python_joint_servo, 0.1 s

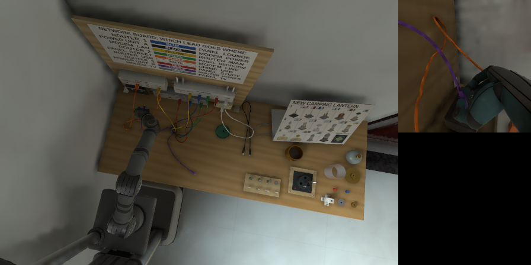R joints 12 41 9 85 69 39 -164, 645 60 100, 69 0 -72, -1 100 0, 2, tips 14 28 91, 15 47 92, 5 38 53. Torso joints 504. Base. Camera 323 -296 1356, 19 2 -98, 18 -98 1
arm.servo_j([0.218, 0.718, 0.159, 1.492, 1.204, 0.688, -2.861])
arm.gripper.move(0.002)
arm.move_thumb(0.014, 0.028, 0.091)
arm.move_index(0.015, 0.047, 0.092)
arm.move_middle(0.005, 0.038, 0.053)
torso.move(0.504)
base.move(0.000, 0.000, 0.000)

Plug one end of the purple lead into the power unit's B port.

arm.servo_j([0.113, 0.932, 0.134, 1.209, 1.147, 0.656, -2.745])
arm.gripper.move(0.000)
arm.move_thumb(0.015, 0.037, 0.086)
arm.move_index(0.017, 0.038, 0.086)
